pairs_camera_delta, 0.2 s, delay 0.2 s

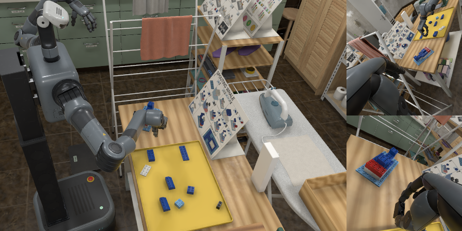R -82 82 1712, -8 73 68, 30 -63 71, 14, tips 15 25 123, 25 65 125, 6 45 63, -13 42 57. L -498 -487 1831, -7 73 68, -92 -30 24, 96, tips 17 13 122, 29 -106 123, 6 -107 125, -18 -107 121. Base. Camera 2129, 7 -73 -68

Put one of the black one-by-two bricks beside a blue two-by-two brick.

R: position x=-27 y=-74 z=+66 rotation rx=-0.3 ry=+5.7 rz=+4.5 grip=-14 thumb thumb_x=+5 thumb_y=+20 thumb_z=-6 index index_x=-2 index_y=-19 index_z=-6 middle middle_x=+0 middle_y=+0 middle_z=+0 ring ring_x=+0 ring_y=+1 ring_z=+0 | L: position x=+0 y=+0 z=+0 | base forward=+0 left=+0 turn_left=+0.0
